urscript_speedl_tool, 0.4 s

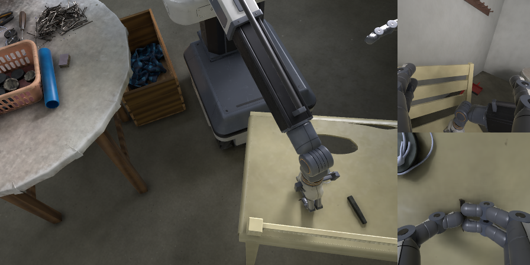R 217 1059 325, 5 99 -10, 28 -11 -95, 0, tips 0 -10 128, 12 5 130, -12 5 130. L 351 557 455, -62 4 -79, -78 -14 61, 126, tips 0 75 145, 12 -74 147, -12 -74 147. Camera 1487, -10 87 48, 99 12 0

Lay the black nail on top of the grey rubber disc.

speedl(in_tool([0.005, 0.002, -0.046, 0.00, 0.00, 0.00]), a=5) # right
rq_move(254) # right
set_thumb([0.000, 0.003, 0.000]) # right
set_index([0.000, 0.000, 0.000]) # right
set_middle([0.000, 0.000, 0.000]) # right
speedl(in_tool([0.000, 0.000, 0.000, 0.00, 0.00, 0.00]), a=5) # left
rq_move(0) # left
set_thumb([0.000, 0.000, 0.000]) # left
set_index([0.000, 0.000, 0.000]) # left
set_middle([0.000, 0.000, 0.000]) # left
